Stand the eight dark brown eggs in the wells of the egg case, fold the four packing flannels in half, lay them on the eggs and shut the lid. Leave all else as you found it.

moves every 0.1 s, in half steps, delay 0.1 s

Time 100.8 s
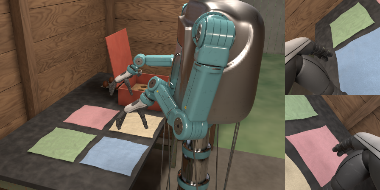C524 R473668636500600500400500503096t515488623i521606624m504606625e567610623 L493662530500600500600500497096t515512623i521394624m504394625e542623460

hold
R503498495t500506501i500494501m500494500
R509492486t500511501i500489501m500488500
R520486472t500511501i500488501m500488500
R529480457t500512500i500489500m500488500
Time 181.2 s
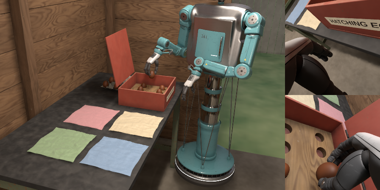C524 R520668724500600500417500444037t515520624i521570625m504572626e579645795 L580694692507599508567490573096t515512623i521394624m504394625e655643666

R521532419500528500500e466510448
R521534419500528500500e465508444
R519536426498524500500e466504448
R517538438498520500500e469502455
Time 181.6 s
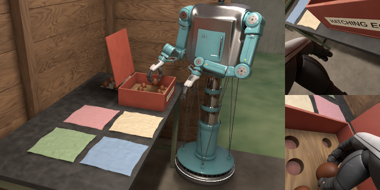C524 R525676706500600500407500462037t515520624i521570625m504572626e572647783 L580694692507599508567490573096t515512623i521394624m504394625e655643666

R514542454500512500500e476500470
R511544468500506500500e490500480
R506536481
R504524489
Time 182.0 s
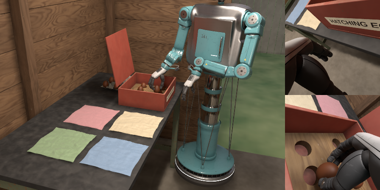C524 R528685697500600500405500470037t515520624i521570625m504572626e567647776 L580694692507599508567490573096t515512623i521394624m504394625e655643666

Rt500508499i500495499
Rt500507499i500496499m500496499
hold
R500500500
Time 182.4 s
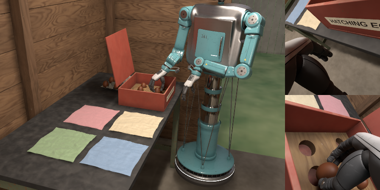C524 R528687696500600500405500470037t515519624i521570625m504572626e568648775 L580694692507599508567490573096t515512623i521394624m504394625e655643666

hold
R500504500
R498510500
R498518500
R498522500
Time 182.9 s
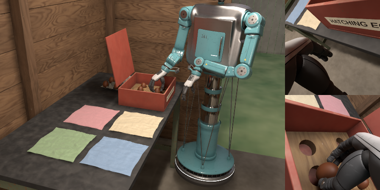C524 R528688696500600500405500470037t515519624i521570625m504572626e568648775 L580694692507599508567490573096t515512623i521394624m504394625e655643666

R500524500
R500524500
R500522500
R500518500500500502500
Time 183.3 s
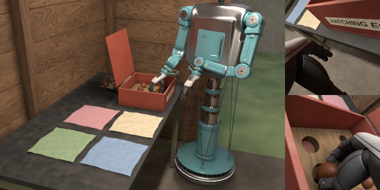C524 R528693696500600500405500470037t515519624i521570625m504572626e569648775 L580694692507599508567490573096t515512623i521394624m504394625e655643666

R500512500e491498502
R500508500e485498503
R500504500e489498502
hold
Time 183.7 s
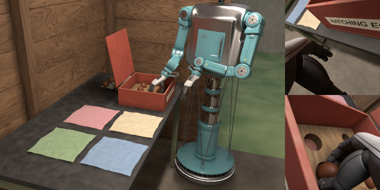C524 R527696696499600500405499470037t515519624i521570625m504572626e567647775 L580694692507599508567490573096t515512623i521394624m504394625e655643666

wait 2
Rt500504500i500498500m500498500
Rt500501500i500500501m500499500
Rt500499500i500501500m500501500
Rt500498500i500502500m500502500
Rt500498500m500503500
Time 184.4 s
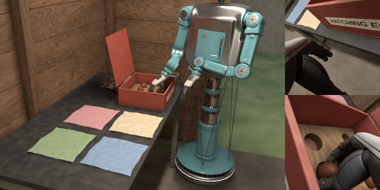C524 R528696696499600500405499470040t515518625i521572626m504573626e567647775 L580694692507599508567490573096t515512623i521394624m504394625e655643666

Rt500497500i500503500m500503500
Rt500492500i500509500m500508500
Ri500511500m500509500
hold
hold
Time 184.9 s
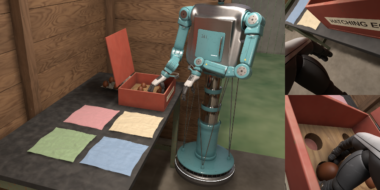C524 R528696696499600500405499470054t515511625i521580626m504581626e567647776 L580694692507599508567490573096t515512623i521394624m504394625e655643666

hold
hold
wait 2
R500490500t500498500i500502500m501502500
R500480500
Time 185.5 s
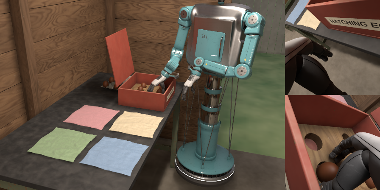C524 R528696696499600500405499470060t515509625i521584626m504584626e567647775 L580694692507599508567490573096t515512623i521394624m504394625e655643666

R500462502
R499448506500500498500
R494438517
R490436531500496500500
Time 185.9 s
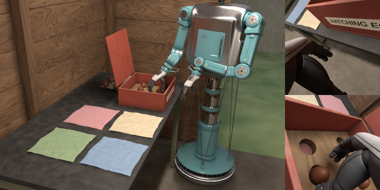C524 R528687697500600500405500470063t515508625i521586626m505586626e566647776 L580694692507599508567490573096t515512623i521394624m504394625e655643666

R485444550500490500500
R483454564502484500500e469480571
R481464574502476500500e463470590
R479472579500472498500
